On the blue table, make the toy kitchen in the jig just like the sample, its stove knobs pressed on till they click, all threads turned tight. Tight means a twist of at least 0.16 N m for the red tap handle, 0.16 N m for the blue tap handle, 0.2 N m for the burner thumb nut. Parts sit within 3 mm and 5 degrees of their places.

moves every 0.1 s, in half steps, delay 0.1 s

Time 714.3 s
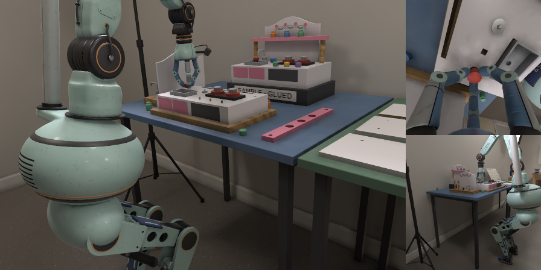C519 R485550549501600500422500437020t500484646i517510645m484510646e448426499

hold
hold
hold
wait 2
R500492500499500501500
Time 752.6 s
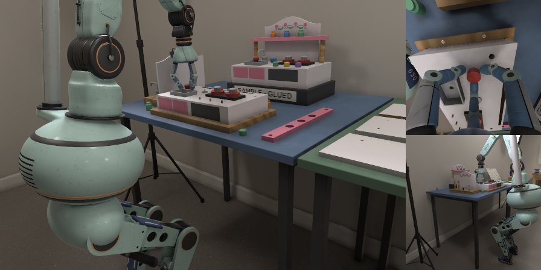C519 R484552548500600500599500512035t500474646i522512646m479514646e449427500

R499484501500498500500
R500462503500494500500
R503464524500468500500
R507482553500434500500
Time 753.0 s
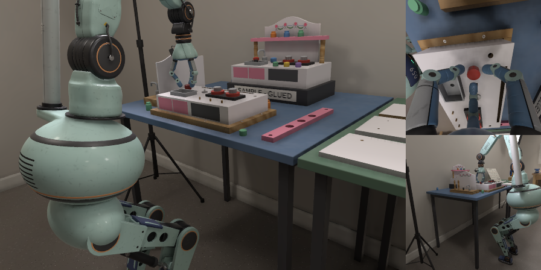C519 R484548548500600500599500514039t500473646i524514646m476514647e447426497

R524496570500412500500
R542500576500402500500
R550502573500402500500
R553502573500402500500
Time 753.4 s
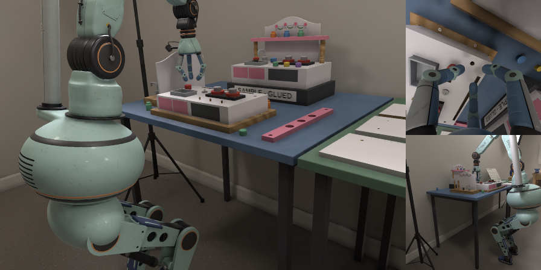C519 R490546562500600500573500568039t500473646i524514646m476514647e452429505

R550508573500400500500
R546520572500398500500
R535536571501398499500
R525550569501402499500
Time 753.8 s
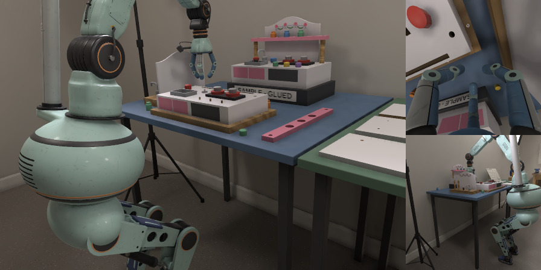C519 R501548578499600499507501600039t500473646i524514646m476514647e460438518

R517554563501410499500
R512552554501422499500
R507544540501442499500
R503534524501462499500
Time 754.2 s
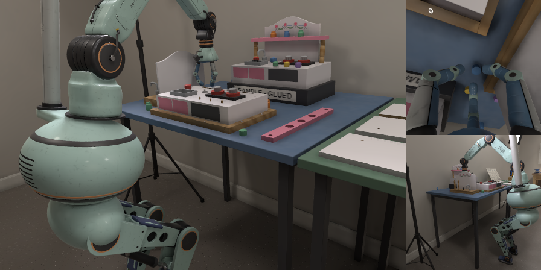C519 R505559592500600499443501582039t500473646i524514646m476514647e466449530

R502524514503478500500
R500514506
R500506500
R499504499
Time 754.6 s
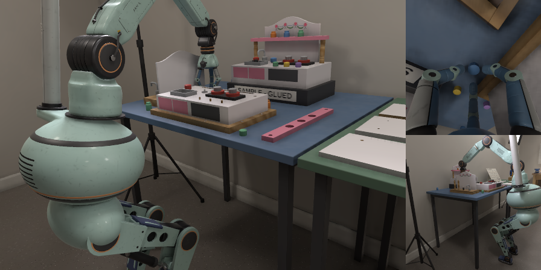C519 R506565595500600500428500570039t500473646i524514646m476514647e468453534

hold
R500502500
hold
hold
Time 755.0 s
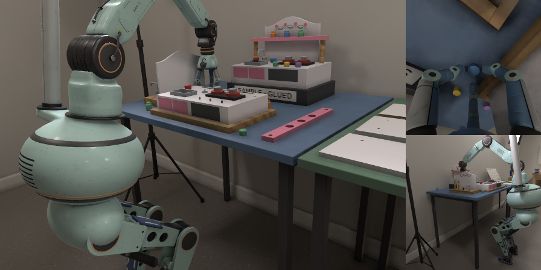C519 R505566595500600500429500570039t500473646i524514646m476514647e468454534

R500514500
R501526501499498499500
R500528503
R499522501
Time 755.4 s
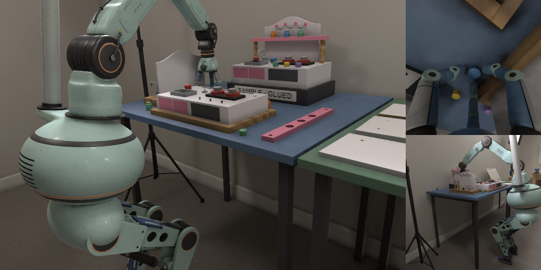C519 R506569595500600500428500569039t500473646i524514646m476514647e468455535

R500512500
R500504500
hold
hold
Rt500504500i497498500m504498500
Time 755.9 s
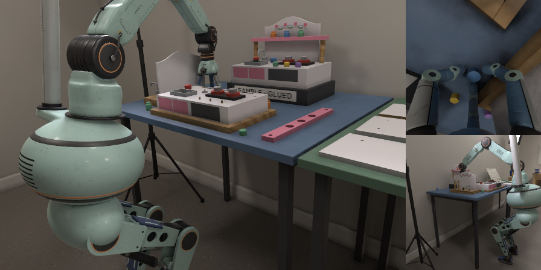C519 R505571596500600500428500569039t500473646i524514646m476514647e469457536

hold
Rt500504500i496498500m504497500
Rt500504500i496498500m504497500
Rt500504500i496498500m504497500
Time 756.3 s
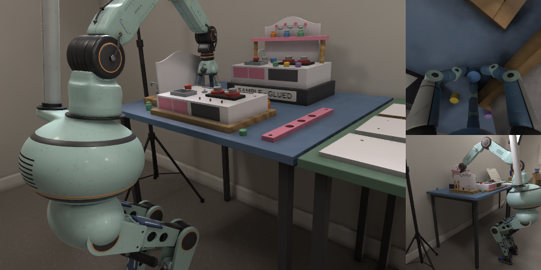C519 R505571596500600500428500569030t500477646i520512646m480512647e469457536

Rt500504500i496498500m505498500
Rt500504500i496498500m505498500
Rt500503499i496497498m505497498
Rt500510495i487492493m514492492
Rt500516491i479487486m522487485
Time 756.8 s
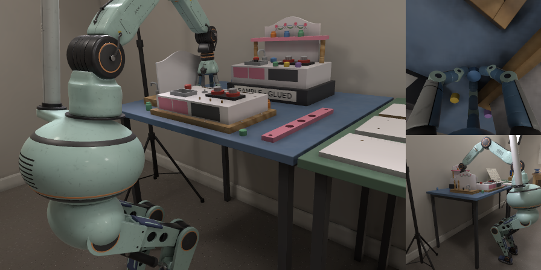C519 R505571596500600500428500569024t500481647i518510647m483510647e469456536

R500488494500498500500t500518490i477487485m523487484
R502468487500494500500t500517491m522488486
R502448466500484500500i478488487
R503432438500470500500
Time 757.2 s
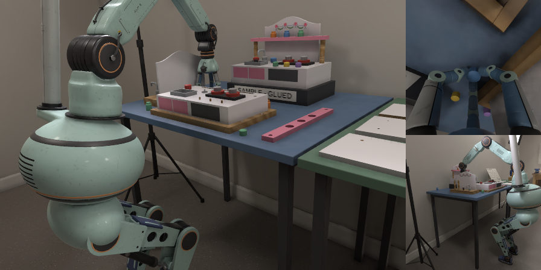C519 R506568594500600500427500568020t500482646i516510645m484508646e468454534

R504426412500460500500
R503428397500454500500
R499438390497450500500
R493448385497450500500
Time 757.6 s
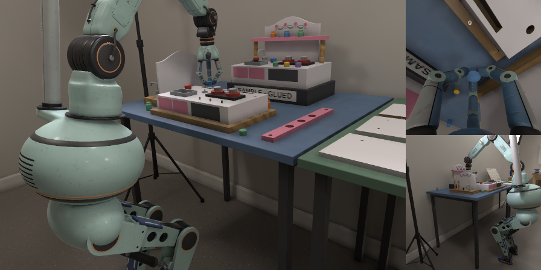C519 R506553577501600501411500545020t500482646i516510645m484508646e463440519

R489462381497448500500
R487474376497446500500
R486486383497446500500
R485496397497450500500
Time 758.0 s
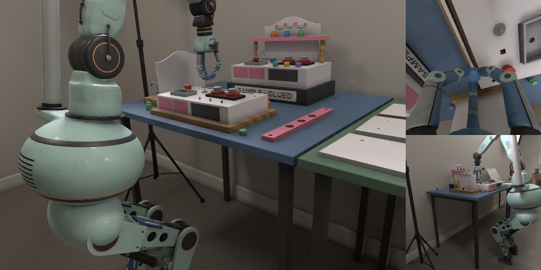C519 R504544551501600501400501507020t500482646i516510645m484508646e454429502

R488506422497460500500
R491512446497472500500
R496514471497484500500
R499514487i479487487
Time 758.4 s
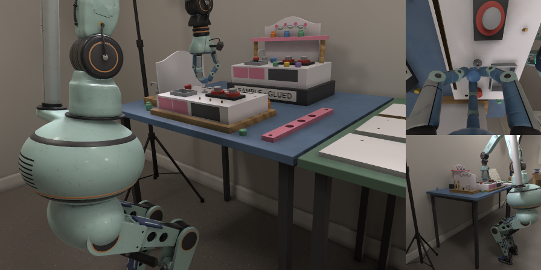C519 R501545534501600501403501477020t500482646i516510645m484508646e448425494

R500512497
R500510500
R500506500
R500504500
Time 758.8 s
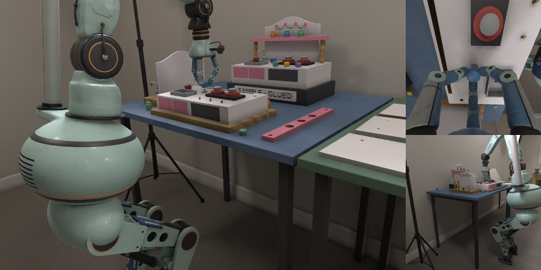C519 R501547532501600500403501474020t500482646i516510645m484508646e448425495

hold
hold
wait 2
R499502501
R497506503
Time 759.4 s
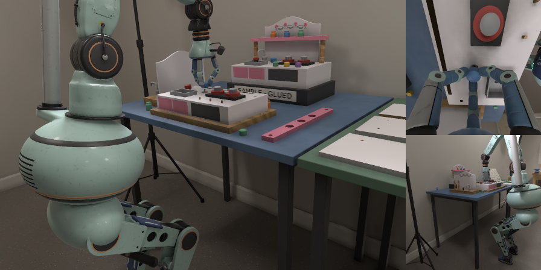C519 R501548532501600500403501474020t500482646i516510645m484508646e449425495

R499506501
R500504500
R500504500
R500504500
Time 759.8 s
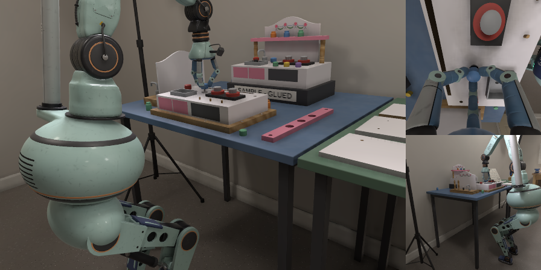C519 R501549532501600500403501474020t500482646i516510645m484508646e449426495

R500504500
R500504500
R500504500
R500504500
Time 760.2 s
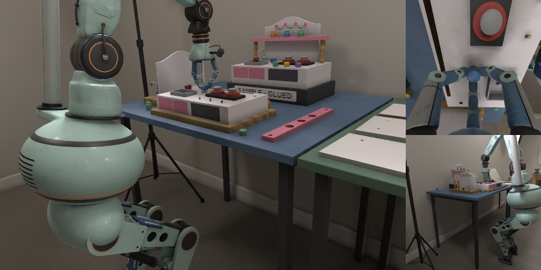C519 R501550532501600500403501474020t500482646i516510645m484508646e450426496

R500504500
R500504500
R500500500
Ri479486487m522489486
hold
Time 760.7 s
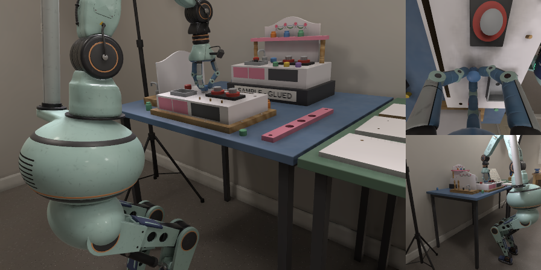C519 R501551532501600500403501474020t500482645i516510645m484508646e450426496

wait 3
R499500501500518500500
R499500501501544501500
R500500500501576501500t500515492i481488489m518490489
R500500500500602500500t500517491i479488487m520489488
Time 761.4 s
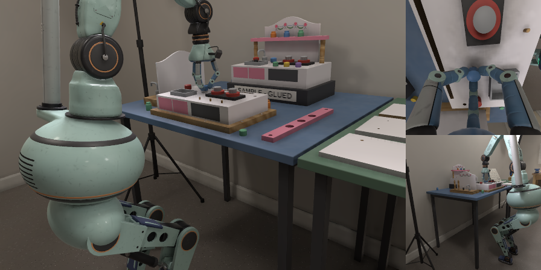C519 R500551532501600500401501490020t500482646i517509646m485509645e450426496

R500500500500614500500i478488487m521488487
R500500500501616501500
R500500500501618501500
R500500500499616501500
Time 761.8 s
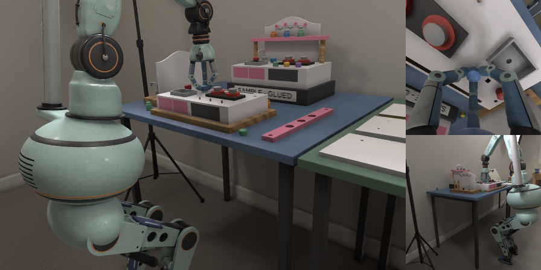C519 R501551532500600500425500566020t500482646i517509646m485509646e450426496

R500500500499618501500
R500500500501618501500
R500500500501614501500
R500500500500614500500
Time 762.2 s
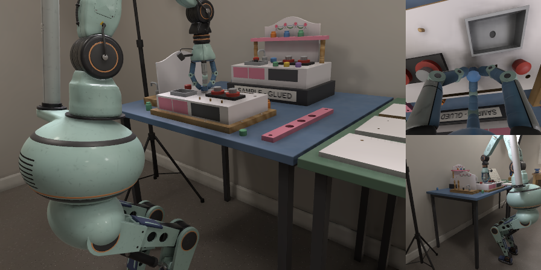C519 R501551532499600500503500600020t500482646i517509646m485509646e451426496

R499500501500614500500
R499500501501618501500
R500500500501618501500
R499500501500618500500
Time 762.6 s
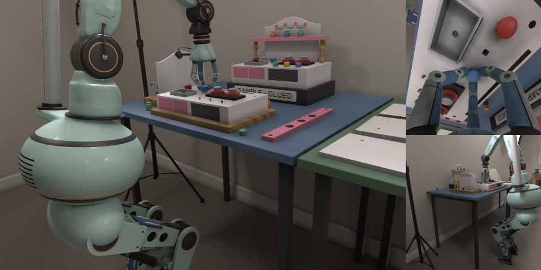C519 R501551532499600500579501561020t500482646i516509645m484508646e451426496

R499500501500618500500
R499500501501618501500
R499500501501618501500
R499500501500618500500
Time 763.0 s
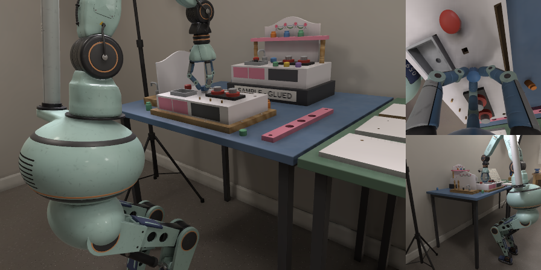C519 R500551532499600501598501478020t500482645i516509645m484509646e451426496

R499500501500616500500
R499500501501618501500
R499500501501618501500
R500500503500616500500
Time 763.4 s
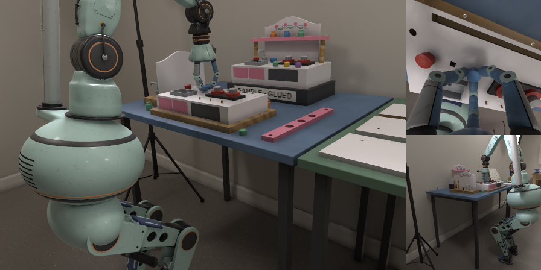C519 R500551532500600501544501410020t500482645i516509646m485509646e450426496

R500500503500618500500
R499500501500612500500
R500500500500594500500
R501500501501570501500
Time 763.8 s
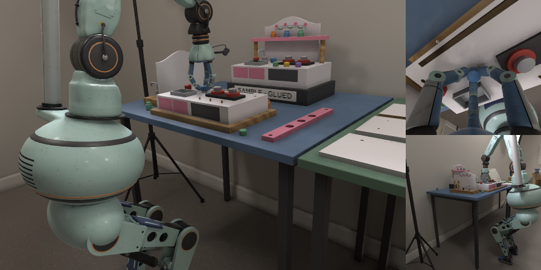C519 R500551532501600501460501408020t500482645i517509646m485509646e450426496

R499500501501540501500
R499500501500514500500
hold
hold
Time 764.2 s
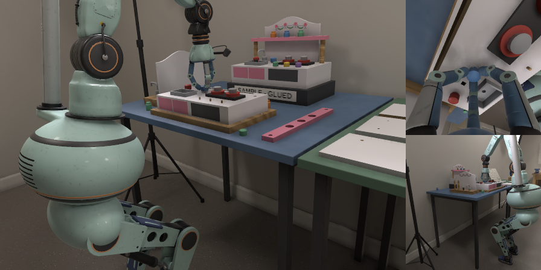C519 R500551532501600501432501427020t500482645i517509646m485509646e450426496

R500500500500492500500t500513494i483490491m516490491
R500500500500482500500t500505498i494496497m506496497
R499500501500460500500t500499500i501500500m499501500
R499500501500436500500t500497500i503501500m498502500
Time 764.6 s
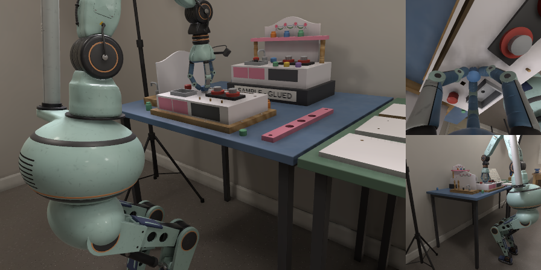C519 R500551532501600501436501423021t500482646i517510646m484508646e450426496

R500502500500410500500t500496500i504501500m497503500
R501502499499392499500
R501500499499384499500
R500500500500382500500t500498500i501501500m497501500
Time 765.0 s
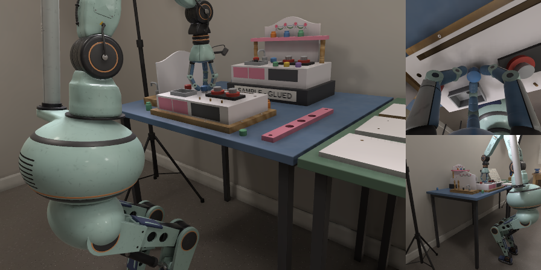C519 R500551532500600501494501400029t500478646i521511646m481511646e450426496

R500500500500382500500
R501500501499382499500t500498501m498501501
R501500501499384499500
R500500500500384500500
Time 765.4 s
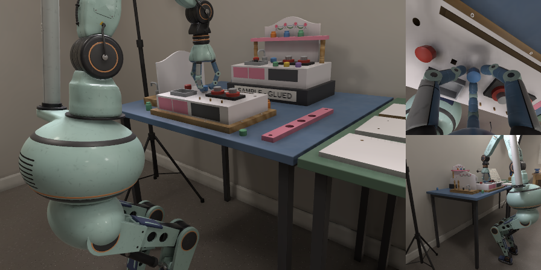C519 R500551532500600500574500433033t500476646i521512646m479512646e451426496

R500500500500386500500t500499500
R500500500500384500500i501501501
R500502500500382500500
R501502499501384499500
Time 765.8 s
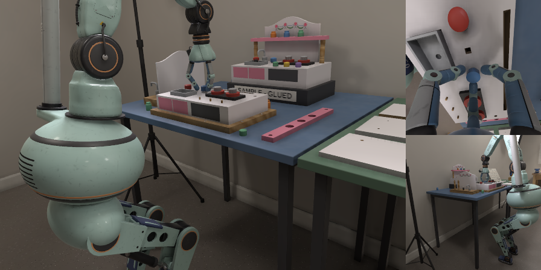C519 R500551532500600500599500515034t500474647i522512646m478513647e451426496

R500500500501384499500
R500500500499382499500
R500500500499384499500
R500500500500386500500
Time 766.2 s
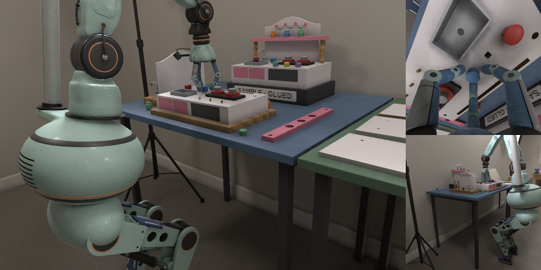C519 R500551532500600501551500586035t500474647i523513647m478513647e451426496

R500500500500384500500
R500500500499382499500
R500500500500384497500
R500500500501384499500
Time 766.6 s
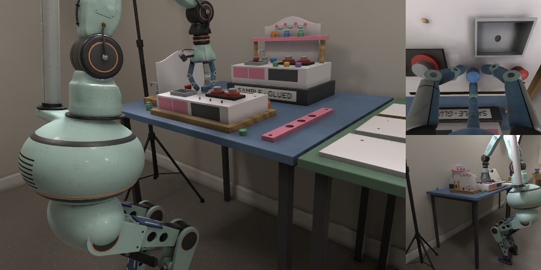C519 R500551532500600500466500594035t500474647i523513647m478513647e451426496

R500502500500382500500
R500502500499384499500
R500500500499382499500
R500500500500386500500
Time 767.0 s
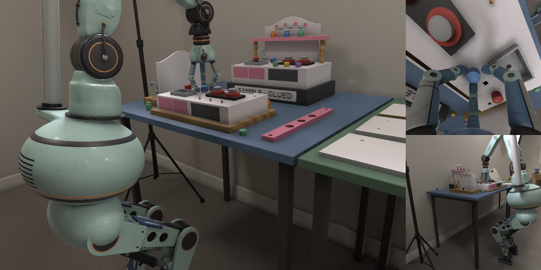C519 R501552532500600500406500534035t500474647i523513647m478513647e451426496

R500500500500404500500
R500500500501430499500
R500500500501462499500
R500500500500488500500
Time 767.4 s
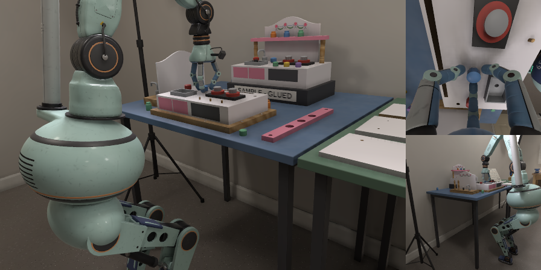C519 R500552532500600501407500464035t500474647i523513647m478513647e451426496

hold
R500500500500500500500
hold
Rt500505500i495497500m505497500
R500500500500506500500
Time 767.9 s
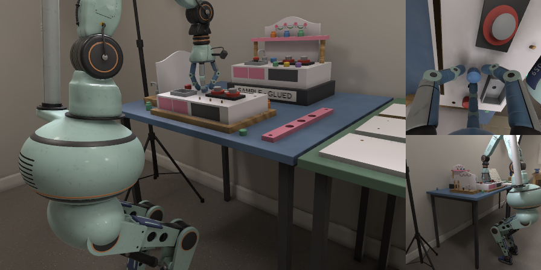C519 R500552532500600501409500459035t500474647i522513647m478513647e451426496

R500500500500514500500t500505500i495497499m505497499
R500500500500532500500t500505500i495497499m505497499
R500500500500552500500t500505500i499499500m505497500
R500500500500576500500t500503499i495498498m504497498
